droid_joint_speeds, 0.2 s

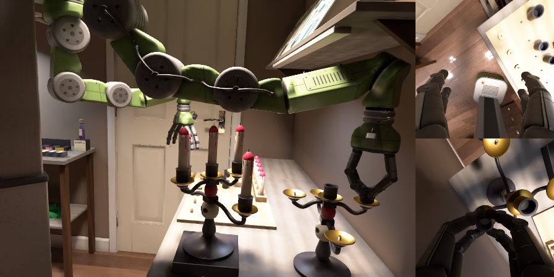R joints 48 40 31 34 48 -132 -104, 475 -632 1010, 0 0 -100, -26 96 0, 2, tips 19 -9 146, 18 9 146, -18 9 145, -18 -7 145. L joints -2 -4 75 33 133 130 -125, 546 179 966, 0 0 -100, 17 -99 0, 126, tips 18 74 147, 18 -74 147, -18 -74 147, -18 74 147. Torso joints 783. Base. Camera -201 -861 1217, 64 75 -17, 76 -65 4

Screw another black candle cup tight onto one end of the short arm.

[0.00, -0.06, 0.30, -0.36, -0.12, 0.21, 1.94, 1.00, -0.003, 0.010, -0.007, 0.000, -0.005, -0.003, 0.000, -0.005, -0.001, 0.000, 0.008, 0.000, 0.00, 0.00, 0.00, 0.00, 0.00, 0.00, 0.00, 0.00, 0.000, 0.000, 0.000, 0.000, 0.000, 0.000, 0.000, 0.000, 0.000, 0.000, 0.000, 0.000, 0.000, 0.000, 0.000, 0.00]
